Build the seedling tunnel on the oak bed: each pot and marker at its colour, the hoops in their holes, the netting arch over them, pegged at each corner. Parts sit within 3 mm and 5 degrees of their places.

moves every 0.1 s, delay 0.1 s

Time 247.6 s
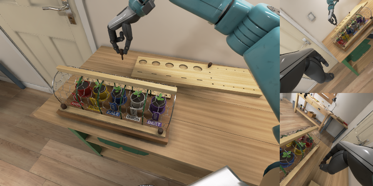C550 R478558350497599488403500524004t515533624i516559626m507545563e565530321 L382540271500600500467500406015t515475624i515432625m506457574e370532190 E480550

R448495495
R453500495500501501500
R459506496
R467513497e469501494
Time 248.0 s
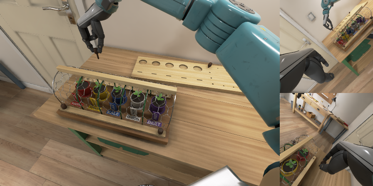C550 R456556347497599487403501525004t515533624i516559626m507545563e544528320 L382540271500600500467500406015t515475624i515432625m506457574e370532190 E480550

R474518497
R480524498
R486530499500501500500
R491530499499501500500
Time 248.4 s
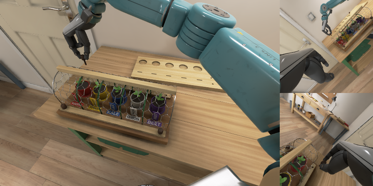C550 R444564346497599487403500525004t515533624i516559626m507545563e533530318 L382540271500600500467500406015t515475624i515432625m506457574e370532190 E480550

R495525500
R499517500
R500508500
hold
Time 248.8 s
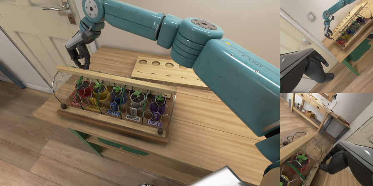C550 R441574345497599486403501526004t515533624i516559626m507545563e531536318 L381540271500600500467500406015t515475624i515432625m506457574e370532190 E480550

hold
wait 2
R500503498
R500507496499500501500
R500508497
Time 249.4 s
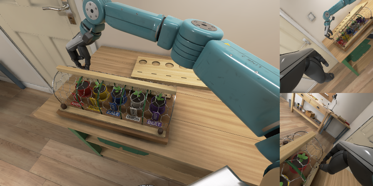C550 R441575345497599486403500526004t515533624i516559626m507545563e531536318 L381540271500600500467500406015t515475624i515432625m506457574e370532190 E480550

R500507499
R500506500
R500505500
R500504501
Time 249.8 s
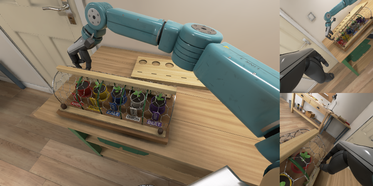C550 R441578344496599486403500526004t515533624i516559626m507545563e532539318 L381540271500600500467500406015t515475624i515432625m506457574e370532190 E480550

R499504501
R499503501
R499503501
R500503500
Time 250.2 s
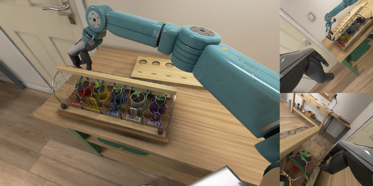C550 R441580345496599485403500526004t515533624i516559626m507545563e532539318 L381540271500600500467500406015t515475624i515432625m506457574e370532190 E480550

R500503499
hold
R500502500
hold
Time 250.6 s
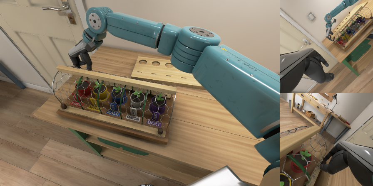C550 R441581345496599486403500526004t515533624i516559626m507545563e532540318 L381540271500600500467500406015t515475624i515432625m506457574e370532190 E480550

hold
Rt502506498i501493498
Rt500502499i500498499
Rt500499500i500501500
Rt500499500i500501500
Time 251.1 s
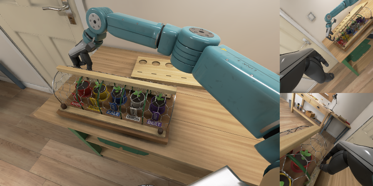C550 R441581345496599486403500526005t516532624i516559626m507545563e532540318 L381540271500600500467500406015t515475624i515432625m506457574e370532190 E480550

Rt500498500i500502500
Rt500497500i500502500
Rt499494500i499507499m500500502
Rt500495500i500507499m500499505
Rt500497500m500499504
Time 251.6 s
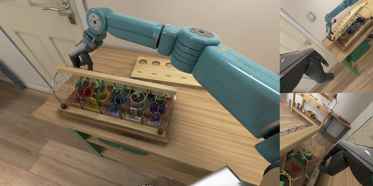C550 R441581345496599486403500526012t515527624i515564625m507545564e532540318 L381540271500600500467500406015t515475624i515432625m506457574e370532190 E480550

Rm500498505
R500498500m500499504
R500492500m500499504
R501486500m500499503e501489500
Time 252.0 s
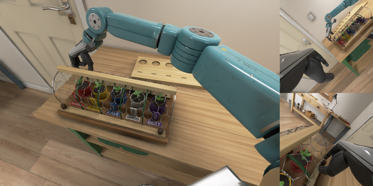C550 R441581345496599486403500526015t515526624i516568625m507543570e532540318 L381540271500600500467500406015t515475624i515432625m506457574e370532190 E480550

R504484499501498500500m500500502
R509485498503496499500m500501502
R512491497504494498500
R513496496504494499500
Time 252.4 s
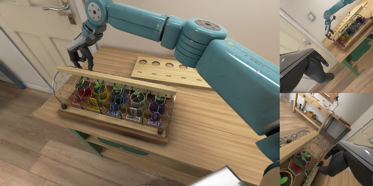C550 R443575344497599488402500522015t515525624i516568625m507543573e533536319 L381541271500600500467500406015t515475624i515432625m506457574e370532190 E480550

R508499497503496499500m500501501
hold
hold
R500500500
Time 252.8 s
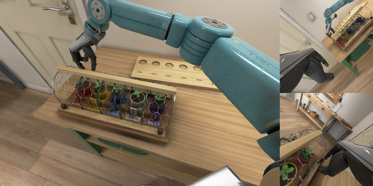C550 R446574344499600492401500517016t515525624i516568625m507544574e537536320 L381541271500600500467500406015t515475624i515432625m506457574e370532190 E480550

hold
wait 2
R501505499
R501509499
R501510500
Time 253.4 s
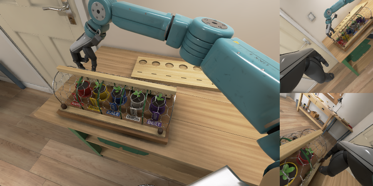C550 R447575343499600492401500517016t515525624i516568625m507544574e537536320 L381540271500600500467500406015t515475624i515432625m506457574e370532190 E480550

R500510500
R499510500
R500511500i499500501
R500511500i499500501
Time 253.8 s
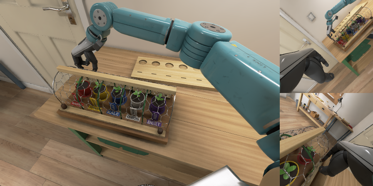C550 R446579343498600492401500517015t515525624i516567625m507544574e538538320 L381540271500600500467500406015t515475624i515432625m506457574e370532191 E480550

R500511500
hold
hold
Ri499502500
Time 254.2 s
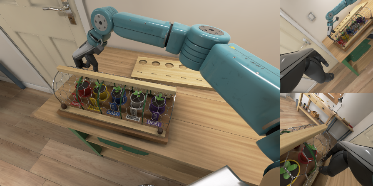C550 R446581343498600492401500517015t515525624i515566625m507544574e538540320 L381541271500600500467500406015t515475624i515432625m506457574e370532190 E480550

hold
R501504501
R501507501i499502501
R501510501
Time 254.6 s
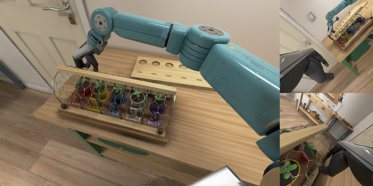C550 R446581343498600492401500517015t515525624i515567625m507544574e538540320 L381540271500600500467500406015t515475624i515432625m506457574e370532190 E480550

R500512500i500502501
R501512500
R501513500499500499500i500504500
hold
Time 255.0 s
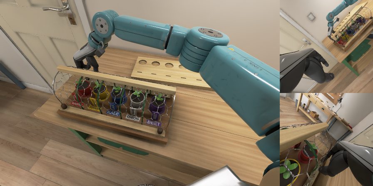C550 R446583343497600492402498517015t515525624i515566625m507544574e538541320 L381540271500600500467500406015t515475624i515432625m506457574e370532191 E480550

hold
Ri499505501
R502510500i499505502
R502502500i499506502
R501491500
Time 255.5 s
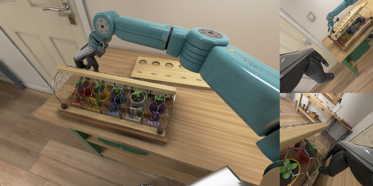C550 R446583343497600491401498517015t515525624i515567625m507544574e538541320 L381541271500600500467500406015t515475624i515432625m506457574e370532191 E480550

R500474500500500498500e497481500
R500459499i500499500e497474499
R504456500501500499500i500497499e500475498
R508459501e502478499
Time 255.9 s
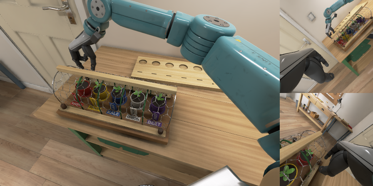C550 R447571343498600492401500517017t515525624i515571626m507544574e538535320 L382540271500600500467500406015t515475624i515432625m506457574e370532191 E480550

R514469503
R520479505i500499500
R528491506501500500500
R535499506
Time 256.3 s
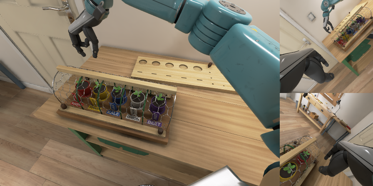C550 R454559344499600492401500517016t515525624i515568625m507544574e541528320 L382540271500600500467500406015t515475624i515432625m506457574e370532190 E480550

R543506508
R548508510e544507502
R551509511501501500500e546506499
R552509510e546507496
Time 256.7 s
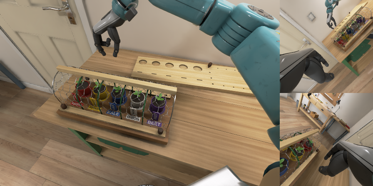C550 R472561348498600494402500518016t515525624i515568625m507544574e558531322 L381540271500600500467500406015t515475624i515432625m506457574e370532190 E480550

R552509510e542508494
R552509510500500499500e539508492
R551509510e538507489
R552509510501500499500
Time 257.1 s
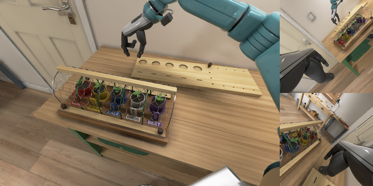C550 R495565353499600495402499518016t515525624i515568625m507544574e577534319 L381540271500600500467500406015t515475624i515432625m506457574e370532190 E480550

R552509510
R551509510
R551509510
R552509511501500499500
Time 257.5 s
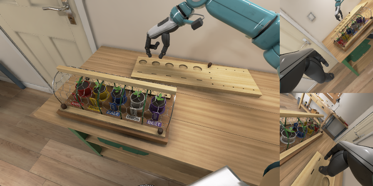C550 R517569357499600496402500518016t515525624i515568625m507544574e592537313 L381540271500600500467500406015t515475624i515432625m506457574e370532190 E480550

R552509511e525501483
R552509510
R551508510501501500500
R551509510
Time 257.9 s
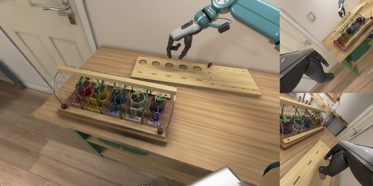C550 R539572362499600497402500518016t515525624i515568625m507544574e603539306 L381540271500600500467500406015t515475624i515432625m506457574e370532190 E480550

R552509510
R551509511501500499500
R551509510
R551508510
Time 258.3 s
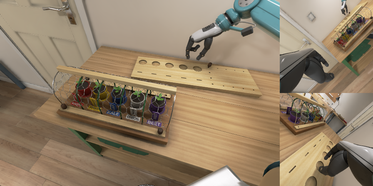C550 R561576367499600499402500519016t515525624i515568625m507544574e609540301 L381541271500600500467500406015t515475624i515432625m506457574e370532190 E480550

R549509510501500499500
R544508509e500497500
R533506506
R522503504
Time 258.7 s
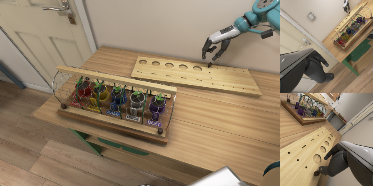C550 R581579370500600500402500519016t515525624i515568625m507544574e610540300 L381540271500600500467500406015t515475624i515432625m506457574e370532190 E480550

R511502502
hold
hold
hold
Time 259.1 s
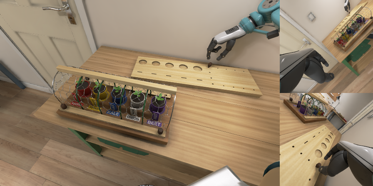C550 R585580371500600500402500519016t515525624i515568625m507544574e610540301 L381540271500600500467500406015t515475624i515432625m506457574e370532190 E480550

hold
R500505500500501500500
R500511500
R500515500
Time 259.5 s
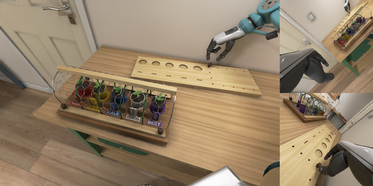C550 R585581371500600500402500520016t515525624i515568625m507544574e610540300 L382540271500600500467500406015t515475624i515432625m506457574e370532190 E480550

R500515500
R500514500
R500511500
R500506500
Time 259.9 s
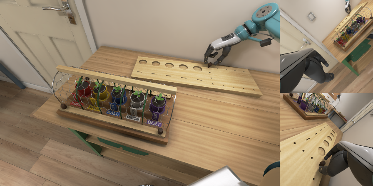C550 R585588371500600499402500520016t515525624i515568625m507544574e610542300 L382540271500600500467500406015t515475624i515432625m506457574e370532190 E480550

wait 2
Rt500503500i500497500
Rt500505500i500494500
hold
Rt500505500i501494500
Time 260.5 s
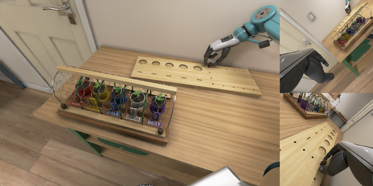C550 R585588371500600500402500520012t515528624i515566626m507544574e610542300 L381540271500600500467500406015t515475624i515432625m506457574e370532190 E480550

Rt500504500i501494500
Rt500504500i501494500
Rt500500499i500498500
Rt500504498i500496498m500500499
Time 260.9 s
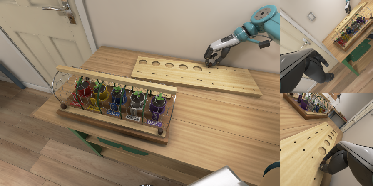C550 R585588371500600500402500520005t515532625i516560626m507544574e610542300 L381540271500600500467500406015t515475624i515432625m506457574e370532190 E480550

Rt501508498i501492497m500500497
hold
Rm500500497
Rm500500497
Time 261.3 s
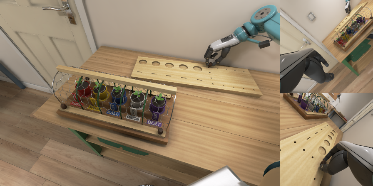C550 R585588371500600500402500520004t515532624i516559625m507544572e610542300 L381540271500600500467500406015t515475624i515432625m506457574e370532190 E480550

R500499500m500500497
R500491500m500500497
R499482500
R497476498m500500497
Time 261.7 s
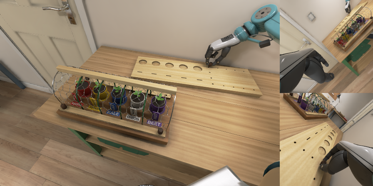C550 R585587371500600500402500520004t515532624i516559625m507544569e610542300 L381540271500600500467500406015t515475624i515432625m506457574e370532190 E480550

R494473495
R487473490
R480474484499501500500m500500497
R472476478
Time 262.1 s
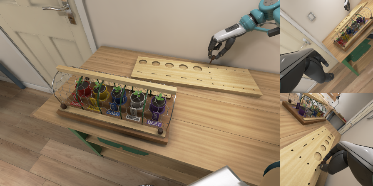C550 R582576369500600500402500520004t515532624i516559625m507544566e612539299 L381540271500600500467500406015t515475624i515432625m506457574e370532190 E480550

R465479473499501501500
R460482469499501501500
R458484467499501501500
R458485467499501501500e506494492
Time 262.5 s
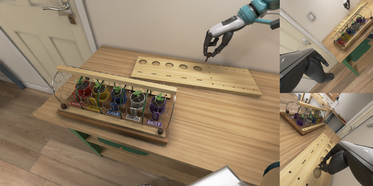C550 R568567358500600499402500522004t515532624i516559625m507544564e616537293 L381540271500600500467500406015t515475624i515432625m506457574e370532190 E480550

R458485467499501501500
R457486466
R457487467498501501500
R460489470
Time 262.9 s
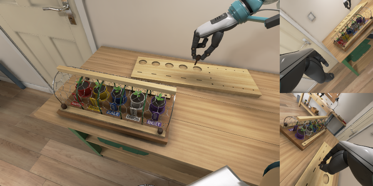C550 R548560342500600498403500523004t515532624i516559625m507544564e617536292 L381541271500600500467500406015t515475624i515432625m506457574e370532190 E480550

R463493472
R469499475499501501500
R473505479
R478512482
